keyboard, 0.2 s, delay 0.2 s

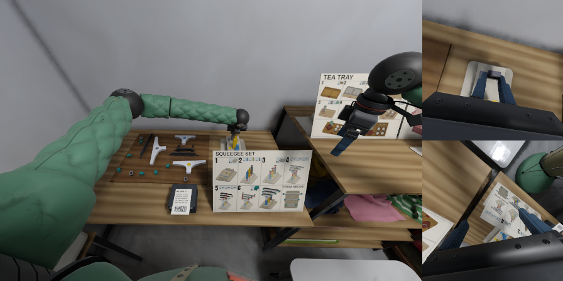R 417 317 334, -1 100 0, -66 0 -75, 110. L 147 575 701, 1 86 51, 100 0 -2, 25. Base. Camera 700, 0 68 73, 100 0 0

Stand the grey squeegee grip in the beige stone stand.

L> x24
